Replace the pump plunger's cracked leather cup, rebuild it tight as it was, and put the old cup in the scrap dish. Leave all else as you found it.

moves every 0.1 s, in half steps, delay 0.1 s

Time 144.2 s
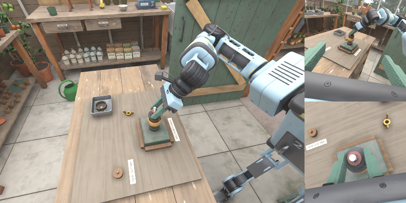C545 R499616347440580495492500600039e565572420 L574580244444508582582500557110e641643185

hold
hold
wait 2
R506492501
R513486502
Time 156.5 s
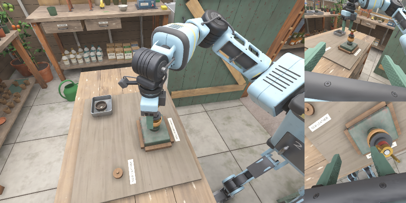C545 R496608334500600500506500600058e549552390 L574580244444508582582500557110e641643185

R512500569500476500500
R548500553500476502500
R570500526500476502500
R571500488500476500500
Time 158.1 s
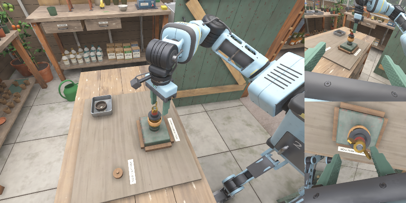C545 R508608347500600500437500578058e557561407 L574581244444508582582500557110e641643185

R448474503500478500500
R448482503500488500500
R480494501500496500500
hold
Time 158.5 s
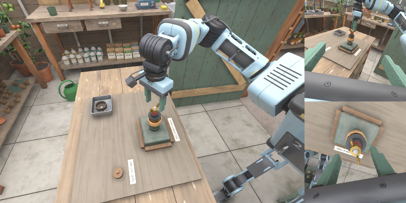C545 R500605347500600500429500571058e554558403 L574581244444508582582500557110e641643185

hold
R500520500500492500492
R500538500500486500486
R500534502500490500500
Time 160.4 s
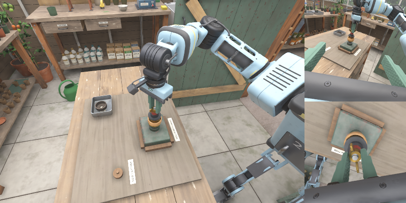C545 R501611347500600500441500581022e554560404 L574580244444508582582500557110e641643185

R500500500502612498500e502494498
R500500500502614498500
R500500500502612498500
R500500500502610498500
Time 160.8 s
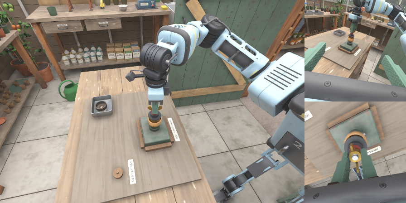C545 R501611347500600500520500598022e555558403 L574580244444508582582500557110e641643185

R500500500502604498500
R500500500502566498500
R500500500500526500500
Re498506502
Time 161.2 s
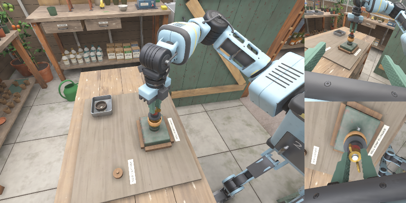C545 R501611347500600500572500570022e555555402 L574580244444508582582500557110e641643185

R500500502500502500500
hold
R500500500500500500538
hold
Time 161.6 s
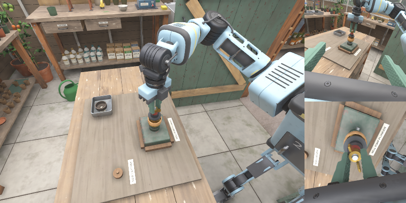C545 R501611347500600500572500569021e555556403 L574580244444508582582500557110e641643185

hold
R500500500
hold
hold
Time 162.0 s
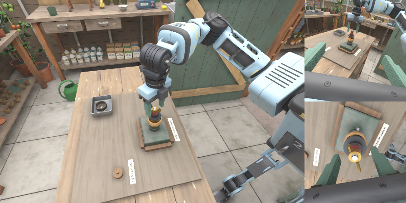C545 R501611347500600500572500569059e555556403 L574580244444508582582500557110e641643185

R500498500
R500492500
R500482500
R500466500
R502452500502500502500
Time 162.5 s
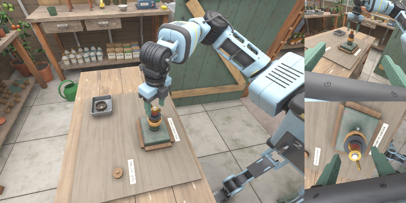C545 R501608347500600500572500569059e556554402 L574580244444508582582500557110e641643185

R507438503505494507500
R515432503509488515500
R521446504514482520500e522482512
R523464506516480524500e521490517
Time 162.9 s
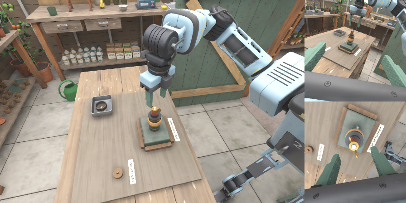C545 R503595348492600505568502573059e560549403 L574580244444508582582500557110e641643185

R524478508517480526500
R525482506517478526500
R525482506517478526500
R525482504517480526500
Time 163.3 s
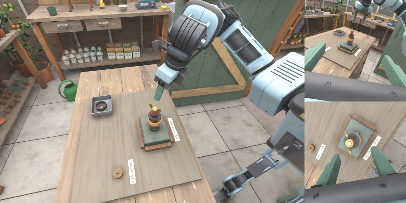C545 R508590349472595514555503584059e565548407 L574580244444508582582500557110e641643185

R525484504517480526500
R525484504517478526500
R521484504516482522500
R517486503513486518500
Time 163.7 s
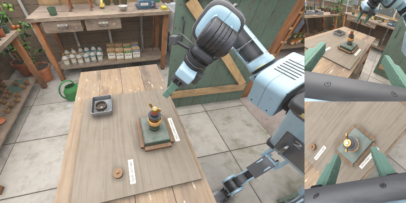C545 R514586350452586519540502591059e569548411 L574580244444508582582500557110e641643185

R510492500
hold
R500500500500500500500
hold
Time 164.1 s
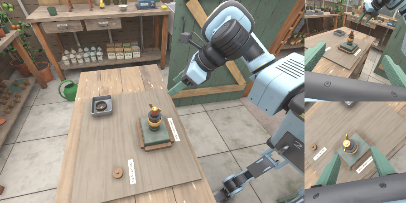C545 R516585350447582521536500593059e570548412 L574580244444508582582500557110e641643185

hold
hold
hold
hold
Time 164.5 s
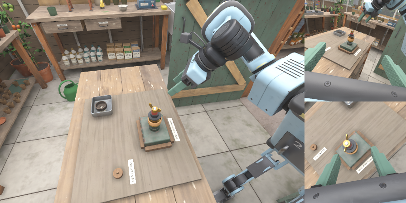C545 R516585350446582521536500593059e570548412 L574580244444508582582500557110e641643185

hold
hold
hold
hold
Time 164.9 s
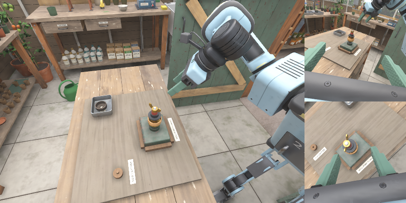C545 R516585350446582521536500593059e570548412 L574580244444508582582500557110e641643185

done
